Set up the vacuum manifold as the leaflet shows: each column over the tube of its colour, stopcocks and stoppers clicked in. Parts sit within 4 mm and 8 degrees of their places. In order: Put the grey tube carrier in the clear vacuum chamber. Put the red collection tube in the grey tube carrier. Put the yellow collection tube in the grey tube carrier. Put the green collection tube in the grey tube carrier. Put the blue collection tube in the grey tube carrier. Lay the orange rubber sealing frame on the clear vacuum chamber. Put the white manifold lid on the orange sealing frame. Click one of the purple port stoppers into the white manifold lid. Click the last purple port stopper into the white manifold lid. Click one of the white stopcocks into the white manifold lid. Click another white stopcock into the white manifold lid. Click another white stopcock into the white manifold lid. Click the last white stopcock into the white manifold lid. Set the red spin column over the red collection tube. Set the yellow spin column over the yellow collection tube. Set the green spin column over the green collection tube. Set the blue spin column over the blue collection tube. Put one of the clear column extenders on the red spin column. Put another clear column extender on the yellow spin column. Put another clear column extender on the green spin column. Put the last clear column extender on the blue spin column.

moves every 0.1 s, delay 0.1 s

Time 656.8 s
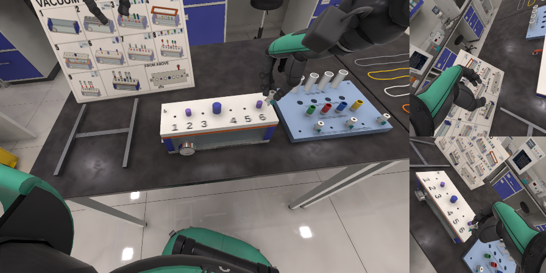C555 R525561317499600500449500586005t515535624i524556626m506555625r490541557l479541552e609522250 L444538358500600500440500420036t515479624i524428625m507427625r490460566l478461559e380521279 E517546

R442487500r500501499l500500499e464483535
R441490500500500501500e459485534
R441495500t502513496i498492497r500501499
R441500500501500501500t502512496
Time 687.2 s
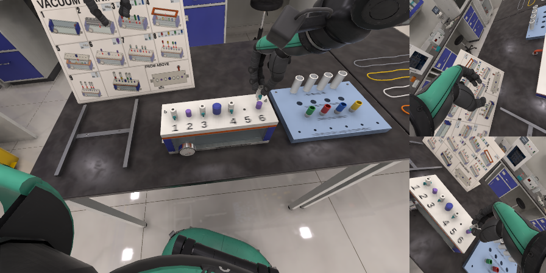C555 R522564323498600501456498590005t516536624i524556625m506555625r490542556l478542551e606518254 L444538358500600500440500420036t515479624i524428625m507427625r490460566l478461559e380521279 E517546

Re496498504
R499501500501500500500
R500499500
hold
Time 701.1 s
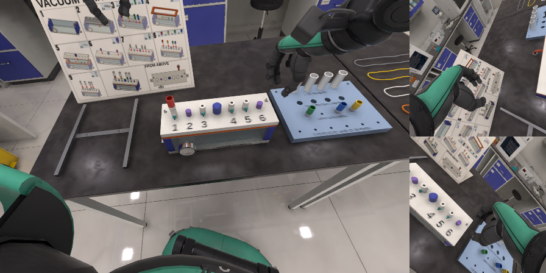C555 R537566326498600500464499593025t514527624i524567625m506567625r490540566l478539560e610520249 L444538358500600500439500420036t515479624i524428625m507427625r490460566l478461559e380521279 E517546

R556511507499492500500
R556511508500493499500
R556512507500493499500
R555513507500493499500
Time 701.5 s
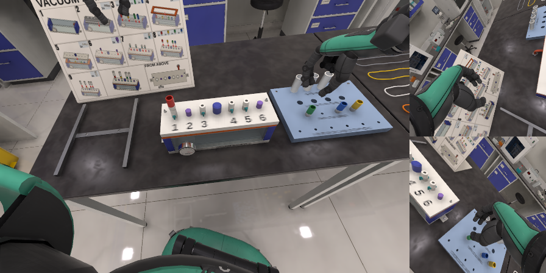C555 R560570330498600500455499589025t514527624i524567625m506567625r490540566l478539560e616525238 L444538358500600500440500420036t515479624i524428625m507427625r490460566l478461559e380521279 E517546

R555513507500493499500
R555514507500493499500e503506492
R554516507500493499500
R551517507500494499500
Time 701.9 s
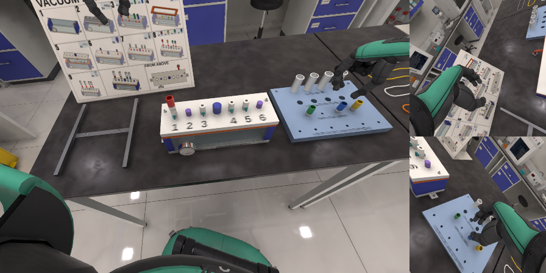C556 R583576333499600500446500584025t514527624i524567625m506567625r490540566l478539560e618529233 L444538358500600500440500420036t515479624i524428625m507427625r490460566l478461559e380521279 E517546

R544518505500495499500
R529519503
R514520502
R503520501500499500500
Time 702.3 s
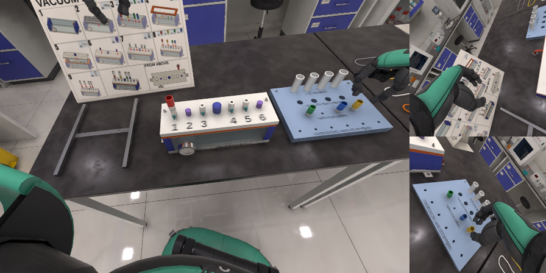C556 R598584335500600500442500581025t514527624i524567625m506567625r490540566l478539560e618532234 L444538358500600500440500420036t515479624i524428625m507427625r490460566l478461559e380521279 E517546

R500518500
R500511499
R500504499
hold
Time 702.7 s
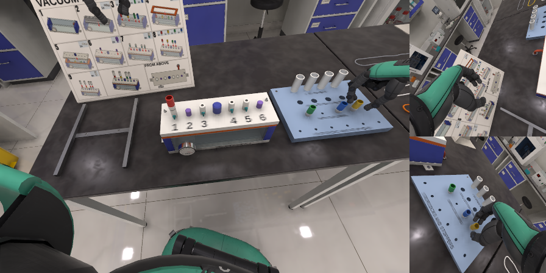C556 R599590335500600500441500581025t514527624i524567625m506567625r490540566l478539560e618535234 L444538358500600500440500420036t515479624i524428625m507427625r490460566l478461559e380521278 E517546

R499499500
Rt501504500i500497500m500497500
Rt501506500i500496500m500496500
Ri500496500m500496500
Rt500505500i500495500m500496500
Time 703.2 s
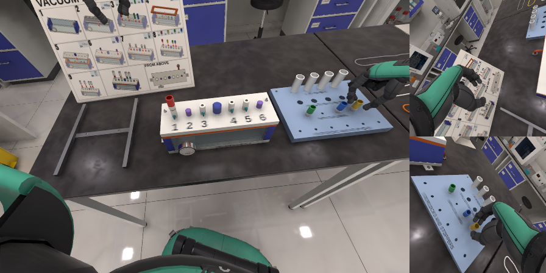C556 R599590335500600500441500581020t515530624i524564625m506564625r490540566l478539560e618535234 L444538358500600500440500420036t515479624i524428625m507427625r490460566l478461559e380521279 E517546

Rt500504500i500495500m500496500
Rt500504500i500495500m500496500
Rt500500499i500499500m500495500
Rt500504498i499499499m500499499
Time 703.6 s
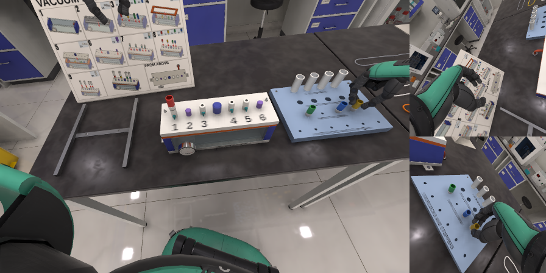C556 R599590335500600500441500581011t515534625i524560626m506560625r490540566l478539560e618535234 L444538358500600500440500420036t515479624i524428625m507427625r490460566l478461559e380521279 E517546

Rt501509497i499497498m500499498r500501498l501500497
Rt500508498i499497499m500500499r500500497
R500498500t500505499i500498500r500500497
R500492500r500500497l500500498
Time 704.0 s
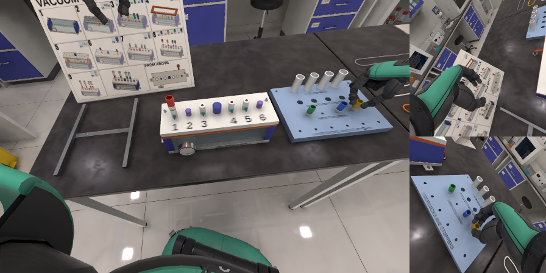C556 R599590335500600500441500581010t515535624i524560625m506560625r490540564l479539558e618535234 L444538358500600500440500420036t515479624i524428625m507427625r490460566l478461559e380521279 E517546

R499483500i499497499m500497499l500500498e500491499
R493473499r500501498l500501498
R485467498r500501498
R471466496t501505499l500501499
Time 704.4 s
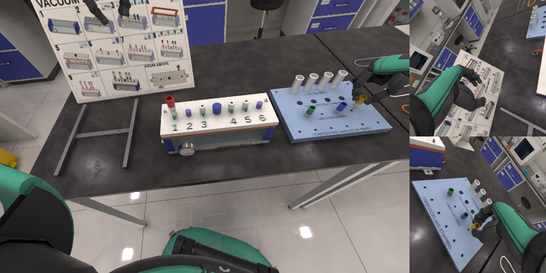C555 R598584335500600500441500581010t515535624i524560625m506560625r490541561l479540555e618533234 L444538358500600500439500420036t515479624i524428625m507427625r490460566l478461559e380521279 E517546

R460467495501501500500
R452472493r500501499l500500499
R449476492t501506498i500497499e499488502
R447479493t501507498i500496499m500497499r500501498l500500499
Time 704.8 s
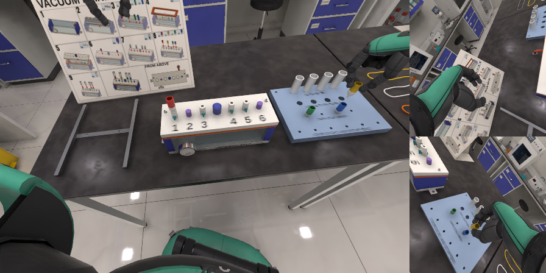C555 R583571333500600501442499581010t515535624i523560625m506560625r490541560l478541554e618529233 L444538358500600500440500420036t515479624i524428625m507427625r490460566l478461559e380521279 E517546

R447482493500500501500l500501499
R445484493
R445487492
R445488492e490489519
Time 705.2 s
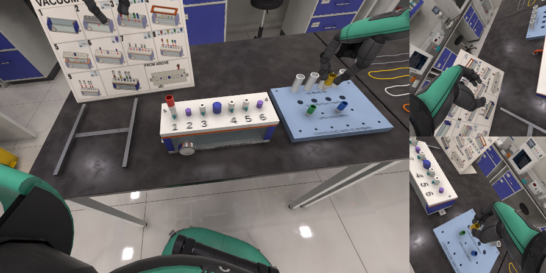C556 R561563329499600501442499581010t515535624i524559625m506560625r490542558l478541553e616524237 L444537358500600500440500420036t515479624i524428625m507427625r490460566l478461559e380521278 E517546

R445489492500500501500e488485520
R444490493501500501500
R444492492
R444493492
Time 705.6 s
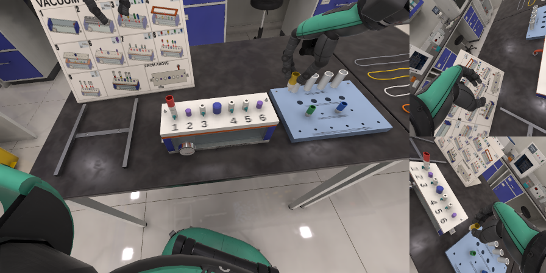C555 R539559326499600501442499581010t515535624i524559625m506560625r490542558l478541553e612519246 L444538358500600500440500420036t515479624i524428625m507427625r490460566l478461559e380521279 E517546

R444493492e476486528
R443494493501500501500e473485528
R443496492e471486527
R444499492e468488527
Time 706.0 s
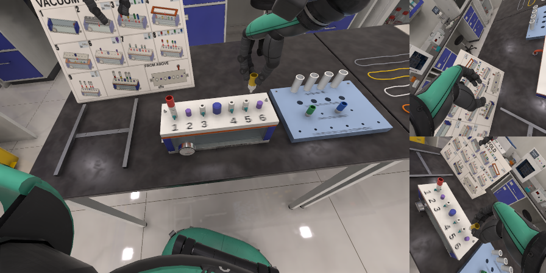C555 R516556323498600501442498581010t515535624i524559625m506560625r490542558l478541553e602514257 L444538358500600500440500420036t515479624i524428625m507427625r490460566l478461559e380521279 E517546

R448501493
R458507494
R471510495
R486508497501500501500
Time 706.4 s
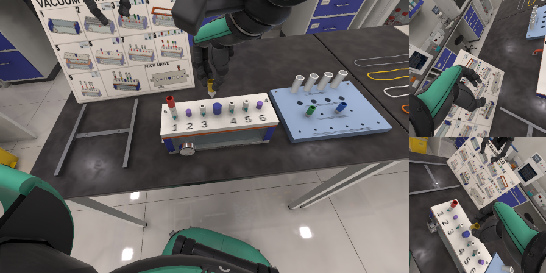C555 R495558320498600501441498581010t515535624i524559625m506560625r490542558l478541553e589510267 L444538358500600500440500420036t515479624i524428625m507427625r490460566l478461559e380521279 E517546

hold
hold
R500499500
hold
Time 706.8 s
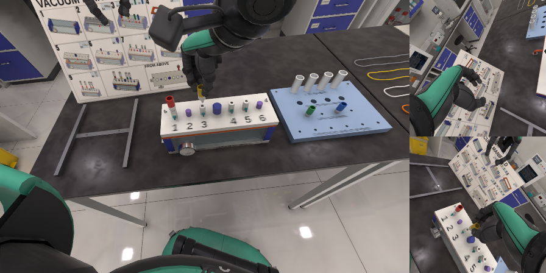C555 R491560320497600502442497581010t515535624i524559625m506560625r490542558l478541553e587511269 L444538358500600500439500420036t515479624i524428625m507427625r490460566l478461559e380521279 E517546

R500501500500500501500
R500504499
R500506499499500501500
R500507499
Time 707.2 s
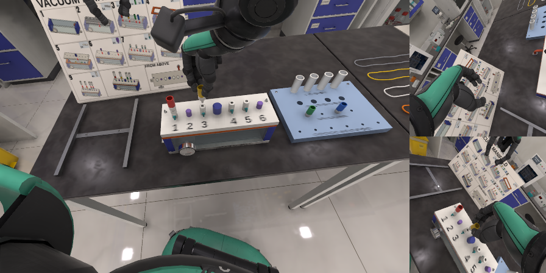C555 R491560320496600502442496581010t515535624i524559625m506560625r490542558l478541553e587511269 L444538358500600500440500420036t515479624i524428625m507427625r490460566l478461559e380521279 E517546

R500509499
R500510499
hold
R500502500
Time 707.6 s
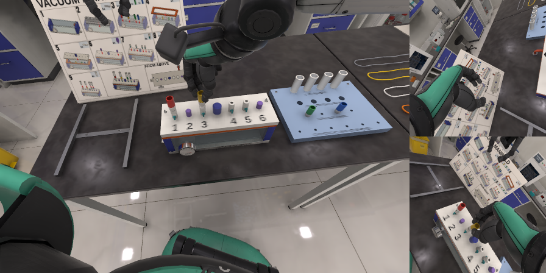C555 R491564319496600501442497581010t515535624i524559625m506560625r490542558l478541553e588513270 L444538358500600500440500420036t515479624i524428625m507427625r490460566l478461559e380521279 E517546

hold
hold
R500500500t500504499i499497499
R500501500t500501500i500499500m500499500
Rt500499500i500501500m500501500
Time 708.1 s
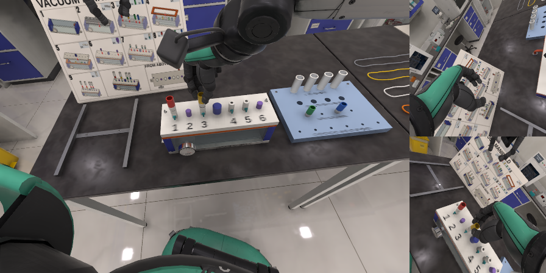C555 R491565319496600501442497581010t515535624i524559625m506560625r490542558l478541553e587513270 L444538358500600500440500420036t515479624i524428625m507427625r490460566l478461559e380521279 E517546

Rt500499500i500502500m500502500
Rt500498500i500502500m500502500
Rt500498500i500503500m500503500
Rt500495500i500505500m500505500r500499502l500499501
R501497500t500495500m500504500r500499505l501498503
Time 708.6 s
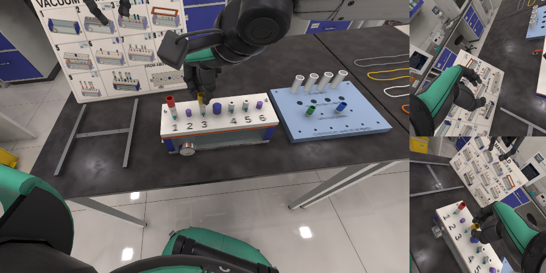C555 R491565319496600501442497581015t515532624i524562625m506563625r490542558l478541553e587514270 L444538358500600500440500420036t515479624i524428625m507427625r490460566l478461559e380521279 E517546

R502486500l500499502e500491497
R507477500500501500500r500500503l500500502
R523480503500503500500r500500502l500500502
R541491506500504500500r500500502
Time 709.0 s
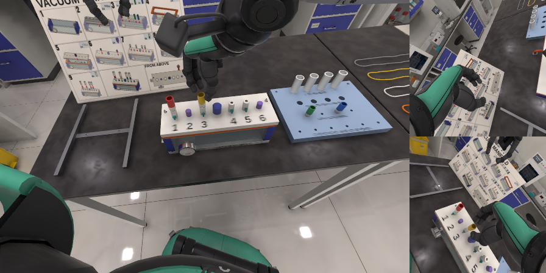C555 R492560319496600501442497581024t515528624i524566625m506567625r490541563l478540555e588511268 L444538358500600500440500420036t515479624i524428625m507427625r490460566l478461559e380521279 E517546

R553501508500505499500l500500502
R557506509500506499500r500500502e531509474
R557510508499507499500i499500500r500499501l500500502e528508473
R556511508499508499500r500499501e526508472
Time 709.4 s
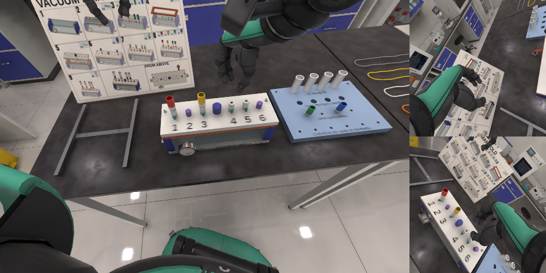C555 R511559322497600502448497585024t515527624i524566625m506567625r490541565l478540558e600513259 L444538358500600500439500420036t515479624i524428625m507427625r490460566l478461559e380521279 E517546

R555513508499508499500
R555515509499508499500l501499501
R555518509499508499500
R554519508500508498500
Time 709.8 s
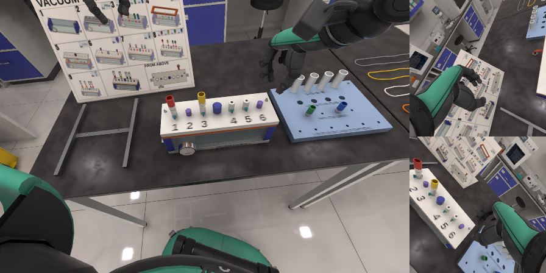C555 R534564326498600501457498590024t515527624i523566625m506567625r490540566l478539559e610518248 L444538358500600500440500420036t515479624i524428625m507427625r490460566l478461559e380521279 E517546

R553521508500507498500e513510478
R551524508499507499500e510508481
R545528507499506499500
R537531505500505499500
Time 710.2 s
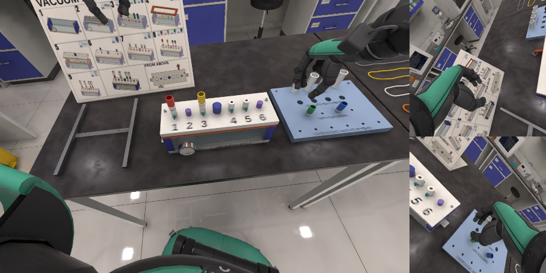C556 R555573330499600500467499594024t515527624i523566625m506567625r490540566l479539560e615522239 L444538358500600500440500420036t515479624i524428625m507427625r490460566l478461559e380521279 E517546

R522530503500503499500
R510526501500502499500
R501522500
R500518500
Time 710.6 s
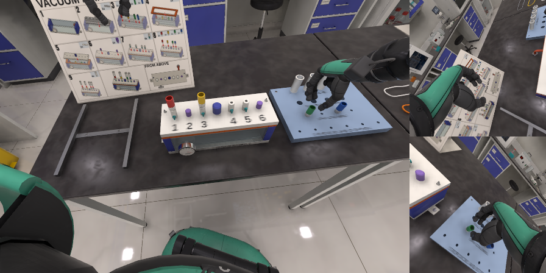C555 R566585331500600500472500596024t515527624i523566625m506567625r490540566l479539560e617527237 L444538358500600500440500420036t515479624i524428625m507427625r490460566l478461559e380521279 E517546

R499511500
hold
hold
hold
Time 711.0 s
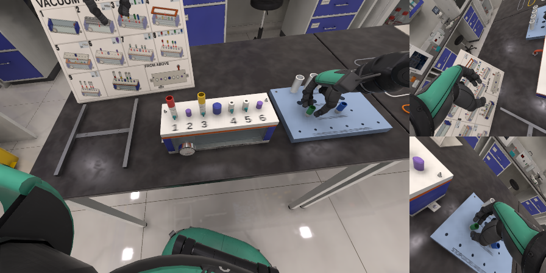C555 R566590331500600500472500596024t515527624i523566625m506567625r490540566l479539560e617529237 L444538358500600500440500420036t515479624i524428625m507427625r490460566l478461559e380521279 E517546

Rt500503500i500496500m500497500
Rt500505500i500495500m500495500
Rt500505500i500495500m500495500
Rt500505500i500495500m500495500
Rt500504500i500495500m500495500
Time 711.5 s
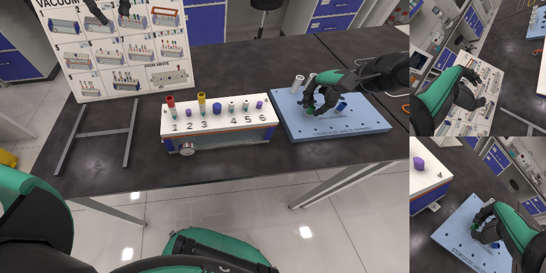C555 R566590331500600500472500596015t515532624i523562626m506562625r490540566l479539560e617529237 L444538358500600500440500420036t515479624i524428625m507427625r490460566l478461559e380521279 E517546

Rt500502500i500494500m500495500
Rt500499500i500500499m500495500
Rt501506499i500497499m500499499l500500499
Rt501511497i499496498m500499498r500500497l500500498
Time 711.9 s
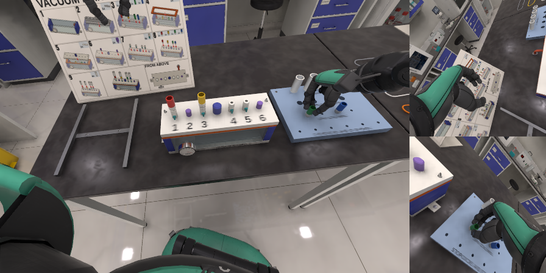C555 R566590331500600500472500596011t515532625i524558626m506557626r490540566l479539560e617529237 L444538358500600500440500420036t515479624i524428625m507427625r490460566l478461559e380521279 E517546

Rt501510497i499497499l501500497
R500498500t501506498r500500497
R500492500i499496499r500500497l500500498
R499484500l500501498
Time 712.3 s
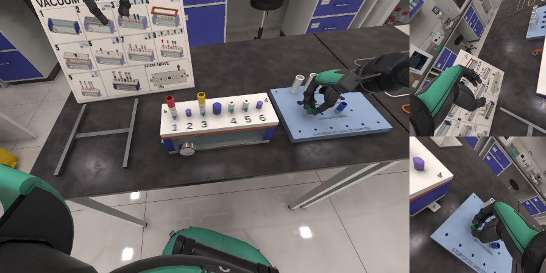C555 R566590331500600500472500596010t515534624i524560626m506559625r490540563l479539557e617529237 L444538358500600500440500420036t515479624i524428625m507427625r490460566l478461559e380521279 E517546

R494475499
R485469497500500501500r499501498l500501499e499487501
R472466495l500501499
R462466494500500501500l500501499
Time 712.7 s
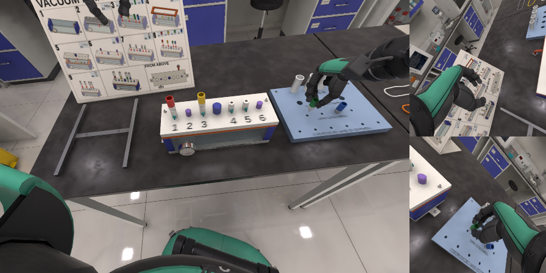C555 R564583331500600500472500596010t515534624i524559626m506559625r491540561l479540555e617526237 L444538358500600500440500420036t515479624i524428625m507427625r490460566l478461559e380521279 E517546

R455468493501500501500i499495498r500501499
R453472492t501507498m500497499r500501499l500500499
R451475492r500501499e485484523
R450477492500500501500t501508498r500501499l500500499e482481524
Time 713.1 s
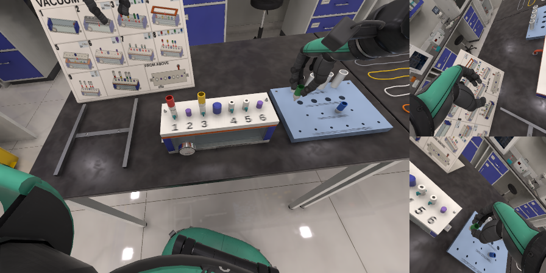C556 R546568328499600501473499596010t515534624i524559625m506558625r490542559l478541554e613520243 L444538358500600500440500420036t515479624i524428625m507427625r490460566l478461559e380521279 E517546

R449480492r500501499e480483525
R448482491501500501500e477484526
R448486490501500501500e474485526
R450489492e473486525
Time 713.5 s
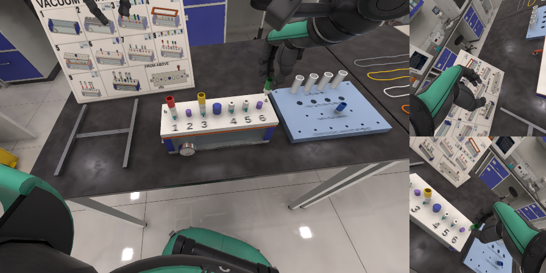C555 R528561325498600501473499596009t515534624i524559625m506558625r490543558l478541553e605514253 L444538358500600500440500420036t515479624i524428625m507427625r490460566l478461559e380521279 E517546

R461498494500500501500
R474506495500500501500
R488506497
hold
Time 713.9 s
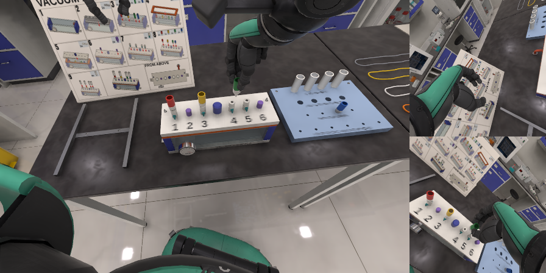C556 R510558322497600501473498596009t515534624i524559625m506558625r490543558l478541553e596510262 L444538358500600500440500420036t515479624i524428625m507427625r490460566l478461559e380521279 E517546

hold
hold
R500502500499500500500
R500505500498500500500
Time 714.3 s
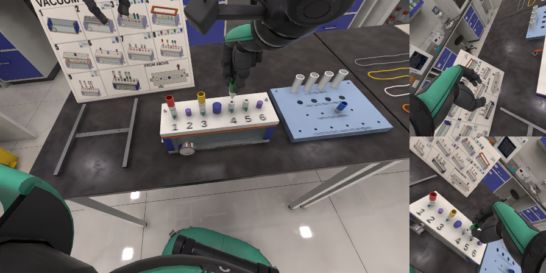C556 R508559321497600501473498596009t515534624i524559625m506558625r490543558l478541553e595510262 L444538358500600500440500420036t515479624i524428625m507427625r490460566l478461559e380521279 E517546

R500506500
R500507500
R500509499
R500510499
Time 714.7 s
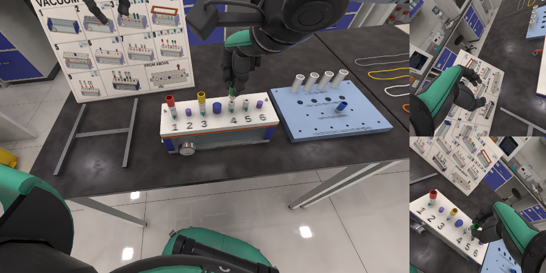C556 R508562321497600500473499596009t515534624i524559625m506558625r490543558l478541553e595511263 L444538358500600500440500420036t515479624i524428625m507427625r490460566l478461559e380521279 E517546

R500507500
hold
hold
hold
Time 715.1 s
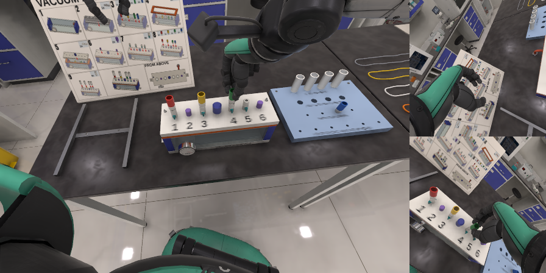C556 R508565321497600500473499596009t515534624i524559625m506558625r490543558l478541553e595512263 L444538358500600500440500420036t515479624i524428625m507427625r490460566l478461559e380521279 E517546

R500500499t500504499i500498500m500499500
Rt501500500i500499500m500499500
R500501500t500499500i500501500m500501500
Rt500498500i500502500m500502500
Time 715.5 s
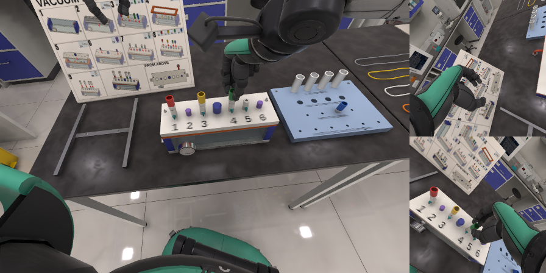C556 R508565321497600500473499596010t515534624i524560626m506559625r490543558l478541553e595512263 L444538358500600500440500420036t515479624i524428625m507427625r490460566l478461559e380521279 E517546

Rt500498500i500503500m500503500
Rt500497500i500503500m500503500
Rt500495500i500505500m500506500r500499502l500499502
R500496499r500498504l501499504
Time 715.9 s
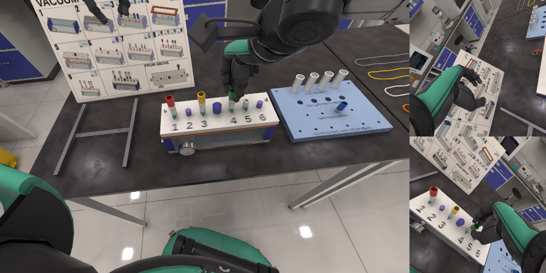C556 R508565321497600500473499596017t515530625i524563626m506562625r490543558l478541553e595512263 L444538358500600500440500420036t515479624i524428625m507427625r490460566l478461559e380521279 E517546

R502486500r500499503l500500503
R507477501500500499500r500500502l500500503
R524482504r500500502e515495485
R542494506e525502476
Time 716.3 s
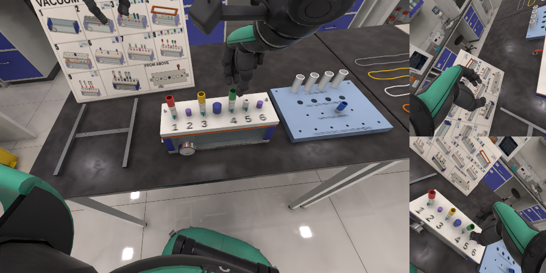C556 R510559321497600500473499596024t515527625i524566626m506566625r490541562l478540557e596511262 L444538358500600500440500420036t515479624i524428625m507427625r490460566l478461559e380521279 E517546

R555505507r500500502l501500501e529510471
R558510508r500500502l501500501e528514470
R558513508500500499500r500500502
R557514508l500499501
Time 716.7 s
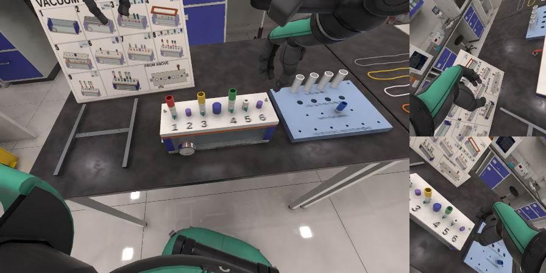C555 R532561325497600500473499596025t515527625i524566626m506566625r490541564l479540558e606514251 L444538358500600500439500420036t515479624i524428625m507427625r490460566l478461559e380521279 E517546

R556516508r500499501
R556517508499500499500
R556518508e512510477
R556518508500500499500
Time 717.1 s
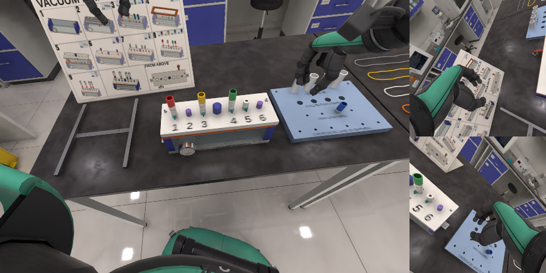C555 R555568328499600500473500596025t515527625i524566626m506566625r490540566l478539559e615521240 L444538358500600500440500420036t515479624i524428625m507427625r490460566l478461559e380521279 E517546

R555519508
R554521508500500499500
R551523507
R544524506
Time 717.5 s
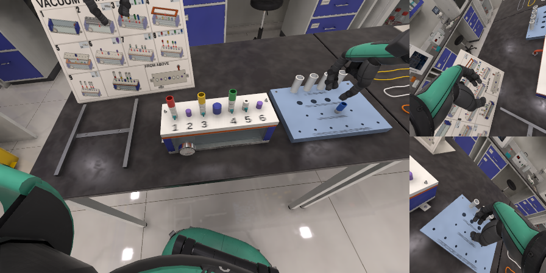C555 R577576332499600500473500596025t515527625i524566626m506566625r490540566l478539559e618526233 L444538358500600500440500420036t515479624i524428625m507427625r490460566l478461559e380521279 E517546

R529524504
R515523502
R504521500e500503501
R500518500
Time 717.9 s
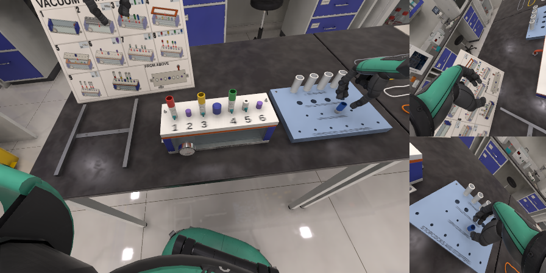C555 R588586334500600500473500596025t515527625i524566626m506566625r490540566l478539559e619530231 L444538358500600500440500420036t515479624i524428625m507427625r490460566l478461559e380521279 E517546

R499511500
hold
hold
Rt500501500i500498500m500499500
Rt500506500i500493500m500495500
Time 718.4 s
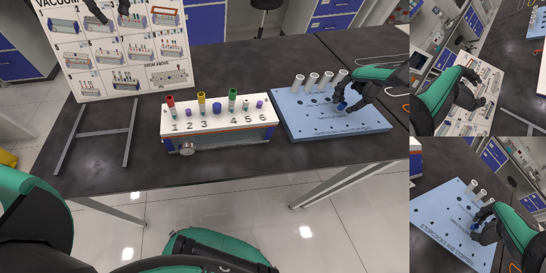C556 R587590334500600500473500596025t515527625i524566626m506566625r490540566l478539559e619530231 L444538358500600500440500420036t515479624i524428625m507427625r490460566l478461559e380521279 E517546

hold
Rt500505500i500493499m500495500
Rt500505500i500493499m500495500
Rt500503500i500495500m500495500
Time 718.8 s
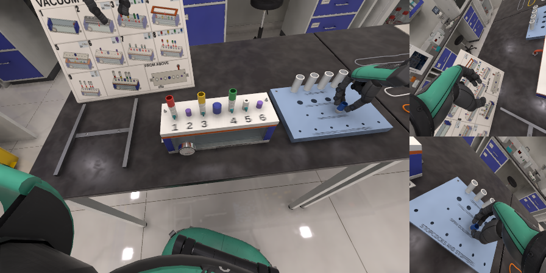C556 R587590334500600500473500596013t515532625i524560626m506561625r490540566l478539559e619530231 L444538358500600500440500420036t515479624i524428625m507427625r490460566l478461559e380521279 E517546

Rt500500499i499499500m500495500
Rt501505499i499497499m500499499
Rt501510497i499495498m500498498r500500498l501500498
R500496500t501509498i499496499m500499499r500500497
